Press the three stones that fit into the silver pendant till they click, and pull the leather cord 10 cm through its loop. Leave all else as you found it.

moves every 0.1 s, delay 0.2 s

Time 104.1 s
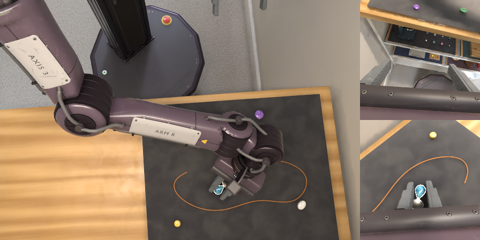C583 R527704229465579449418500557022e459642274 L540684340507573432402493482110e487619446

R495476497499491500500
R492479494499487500500
R490488492499484501500
R490493492498482501500
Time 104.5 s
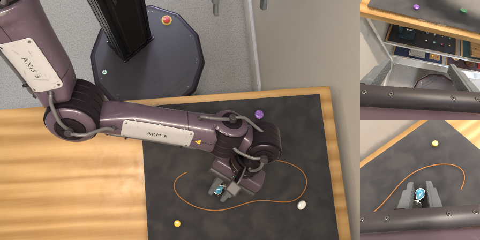C583 R525697228471578444411500546022e452641271 L540684340507573432402492482110e487619446

R491496493498482501507
R491498493498482501500
R490500493498482500500
R490500493498482500500
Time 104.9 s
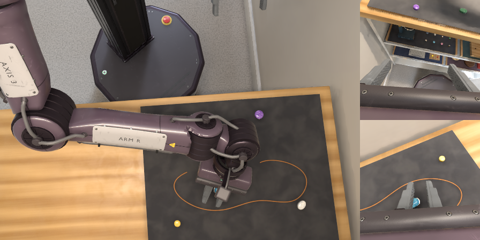C583 R521695224487576436402500520022e439640267 L539684340507573432402493482110e487619446

R490499493498483500500e472494496
R491499493498483500500
R491499494498482500500
R491499493498482499500
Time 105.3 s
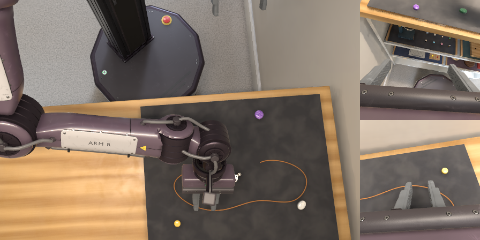C583 R517695221504574433400500493029e426637264 L539684340507573432402493482110e487619446

R490500494498482499500
R490499494498482499500
R491499494498482499500
R491500494498482499500
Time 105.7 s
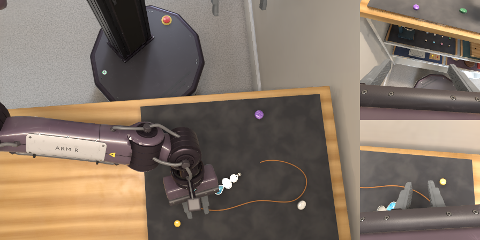C583 R513695218524572435406500466029e414630262 L539684340507573432402493482110e487619446

R490501495499482499500
R490500494499482499500
R491500494498482499500
R491501495498482499500
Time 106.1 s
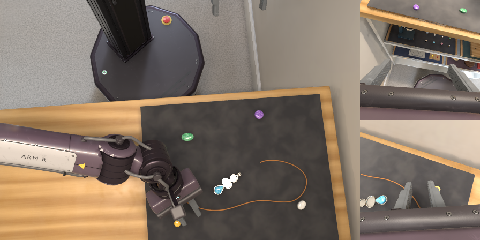C583 R509695215542570442419500441029e404621260 L539684340507573432402493482110e487619446

R491501494499482498500
R490503494499482498500
R490504495499482498500
R491504495499482498500
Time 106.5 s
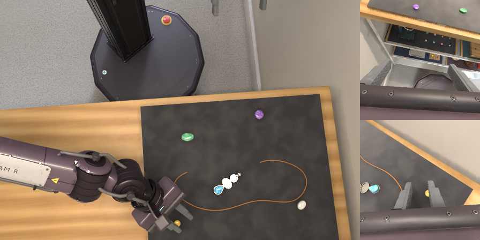C583 R505696212558568454438500421029e398614259 L539684340507573432402493482110e487619446

R492504495499484498500
R495502498499490499500
R498500500
hold
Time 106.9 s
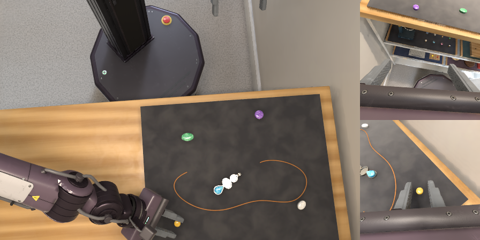C583 R501698209568566468457500410029e397611259 L539684340507573432402493482110e487619446

hold
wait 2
R501499502
hold
hold
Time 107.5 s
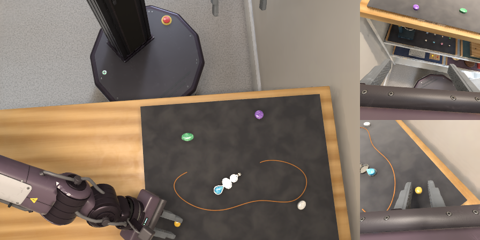C583 R501698209568566468457500410029e397611259 L539684340507573432402493482110e487619446

hold
R504505502
R507512502
R505512501
R502509501
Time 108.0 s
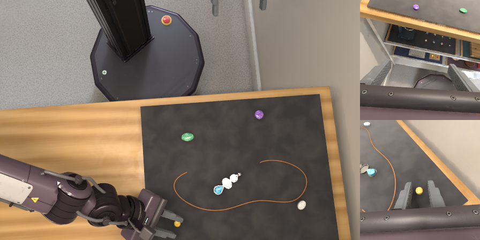C583 R503700210568566468457500410029e399613259 L539684340507573432402493482110e487619446

hold
hold
hold
R500499501500500500470
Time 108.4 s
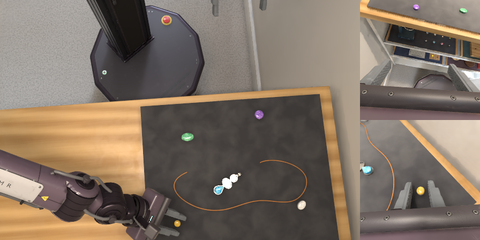C583 R504704210568566468457500410029e400615259 L539684340507573432402493482110e487619446

hold
hold
hold
hold
hold
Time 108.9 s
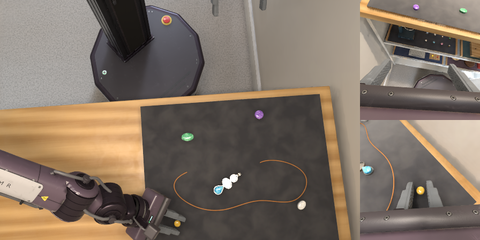C583 R504704210568566468457500410015e400615259 L539684340507573432402493482110e487619446

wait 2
R502488503
R506477506
R517477514
R529483522
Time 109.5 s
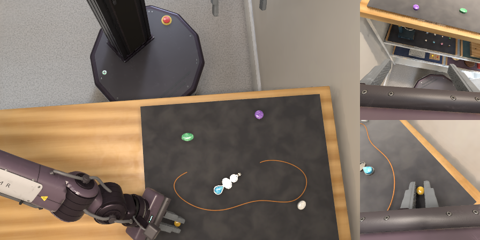C583 R504700210568565468457500410014e398613259 L539684340507573432402493482110e487619446

R536490527
R537496527
R537499529
R537500529
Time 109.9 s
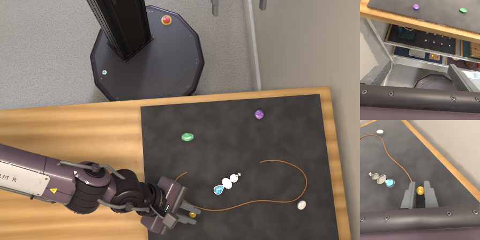C583 R517694220568566468457500410014e403617258 L539684340507573432402493482110e487619446

R537503529
R534507527
R527510521
R518512515
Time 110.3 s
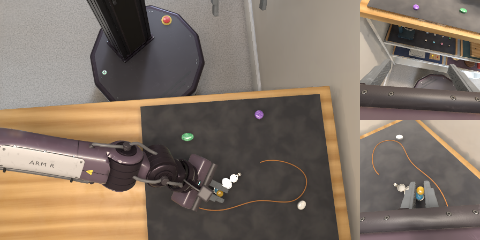C583 R533696232568566468457500409014e414627259 L539684340507573432402493482110e487619446

R508507508
hold
hold
hold
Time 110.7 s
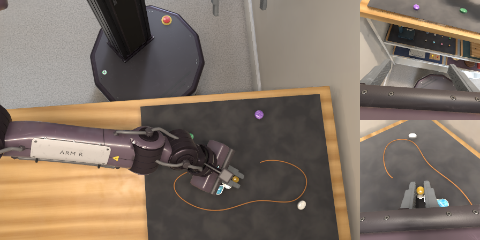C583 R540700237568566468457500410014e419631261 L540684340507573432402493482110e487619446

hold
hold
R500500500
R499500500
hold
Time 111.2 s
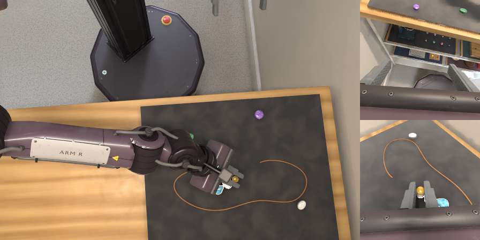C583 R540700237568566468457500410014e418631261 L539684340507573432402493482110e487619446

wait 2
R499503502
R499507503
R500507503
R500505501
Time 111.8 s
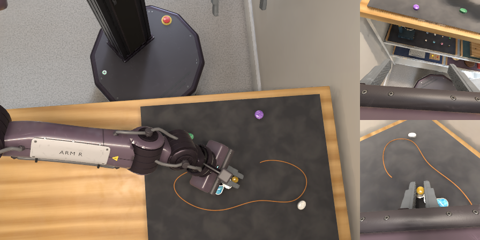C583 R539701237568566468457500410014e419631261 L539684340507573432402493482110e487619446

R500505501
R499506501
hold
hold
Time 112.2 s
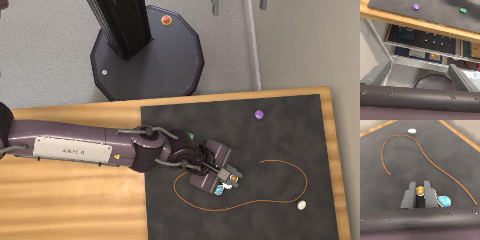C583 R540703237569565468457500410014e419632262 L539684340507573432402493482110e487619446

R499506501
hold
R499505501
R499503501
R499500501
R500498501
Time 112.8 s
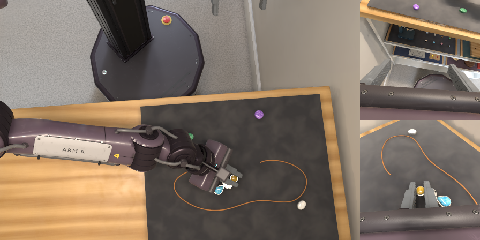C583 R540703237569565468457500410014e419632262 L539684340507573432402493482110e488619446

R500495501
hold
hold
hold
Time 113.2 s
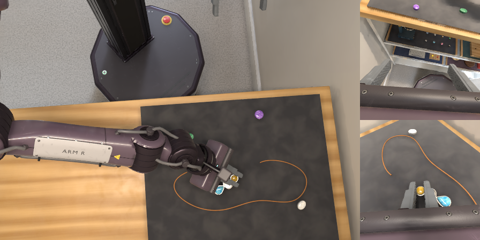C583 R540702237568566468457500410014e419631261 L539684340507573432402493482110e487619446

hold
R500501500
R500502500500500500514
R499502501500500501507
R499500501
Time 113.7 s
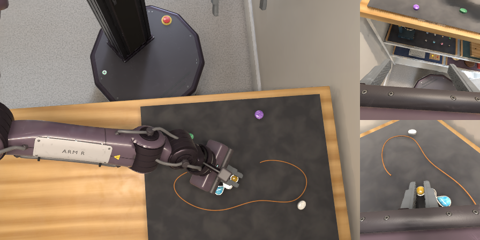C583 R540703237568566468457500410014e419632261 L539684340507573432402493482110e487619446

R500499501500500500500
hold
hold
hold
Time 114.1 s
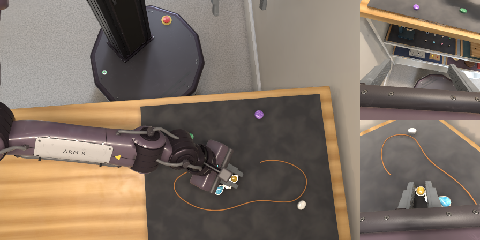C583 R540703237568566468457500410021e420632261 L539684340507573432402493482110e487619446

hold
R503485499500501500500
R510473496500502500518
R526476490499505499500
R541487485499507499500
R549494482500508499500
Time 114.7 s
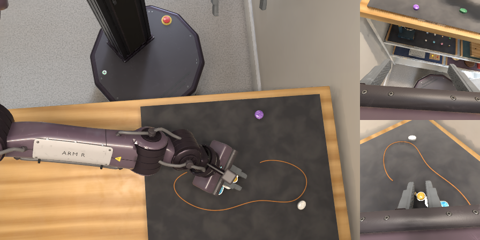C583 R543696236567566466455500411021e423631260 L539684340507573432402493482110e487619446

R550498482500509499500
R550501482499510499500
R546504483498509499500
R537508486499507499500
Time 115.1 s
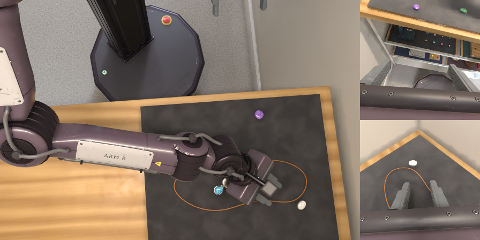C583 R565694227563565457444501417039e447635262 L540684340507573432402493482110e487619446

R526510490499505499500
R513507495
hold
hold
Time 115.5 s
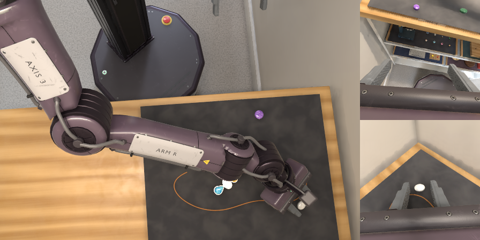C583 R580698222560563451436500423039e464634267 L540684340507573432402493482110e487619446

hold
hold
hold
R502506499
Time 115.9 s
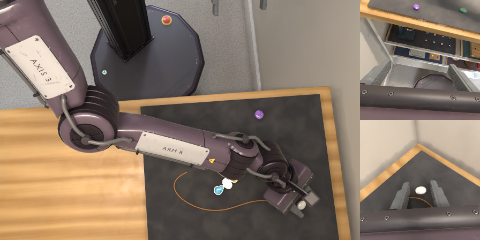C583 R580698222560563451436500423039e464634267 L539684340507573432402493482110e487619446

R504512497
R503512498500499500500
R501509499
hold
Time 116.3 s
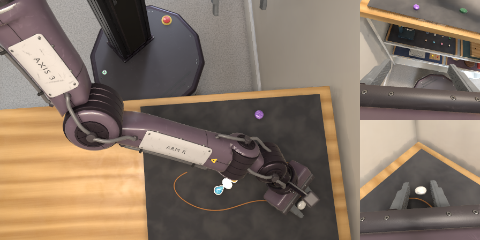C583 R582702221560563451437500423039e467634269 L540684340507573432402493482110e487619446

hold
hold
R499500500500500500461
R499500500
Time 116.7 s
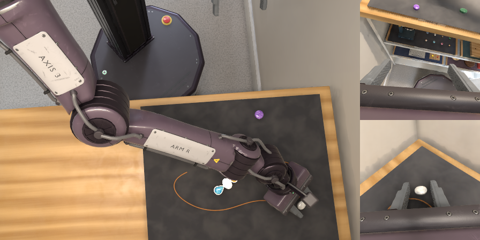C583 R582704221560563451437500422039e468634269 L540684340507573432402493482110e487619446

hold
hold
hold
hold
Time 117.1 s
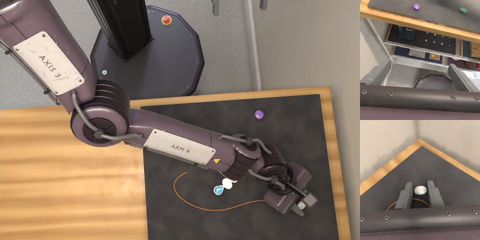C583 R582704220560563451437500422024e468634269 L540684340507573432402493482110e487619446

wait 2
R496485502500498500500e488502495
R491472503500494500500
R484475504500488500500
R479486507500483500500
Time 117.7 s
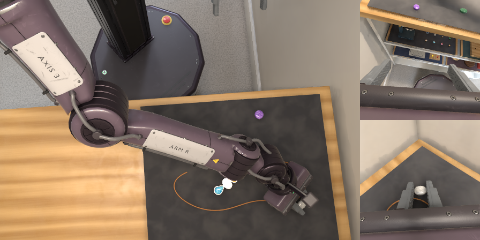C583 R581700221561563453439500421023e463634266 L540685340507573432402492482110e487619446

R476493508500481500500
R476497508501481500500
R477500509501481500500
R477501509501481500500
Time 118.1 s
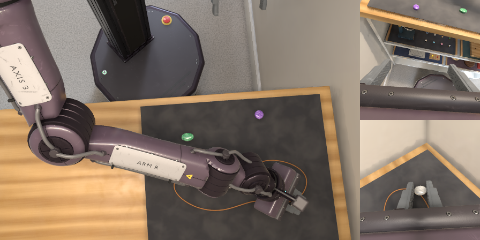C583 R572694224571563469460499408023e448632259 L539684340507573432402493482110e487619446

R476500509500481500500
R476499509500481500500
R476500509500481500500
R477499509501481500500
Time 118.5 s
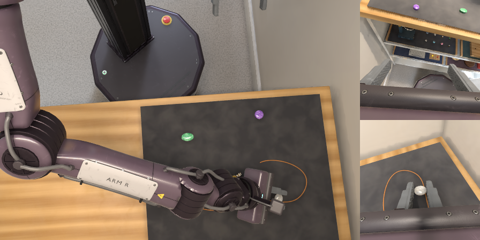C583 R562694227577563490487500401023e438628255 L539684340507573432402493482110e487619446

R477499509501481500500
R477500508500481500500
R476501508500482500500
R476502509500482500500
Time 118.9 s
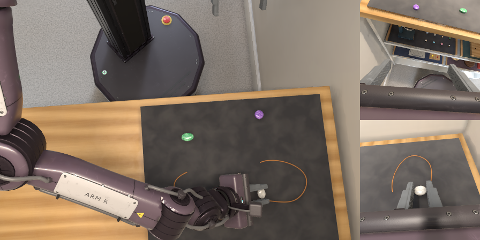C583 R552694231576563513516500401023e434622251 L539684340507573432402493482110e487619446

R476504509500481500500
R477507509500481500500
R479511509500483500500
R482513508500485500500
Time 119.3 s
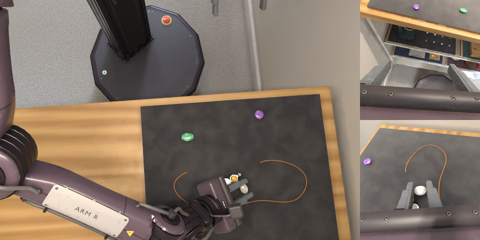C583 R541696234570563533543500410023e436618249 L539684340507573432402493482110e487619446

R489508504500491500500
hold
hold
R499499501500500501500
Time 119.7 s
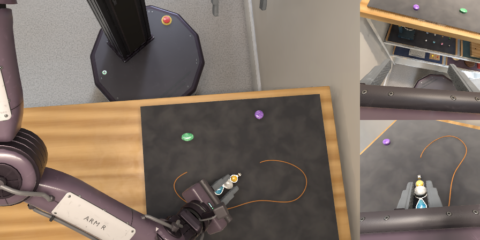C583 R535700236563563545558500419023e440617248 L539684340507573432402493482110e487619446

hold
R500502501
R500506501
R499507501e506499500
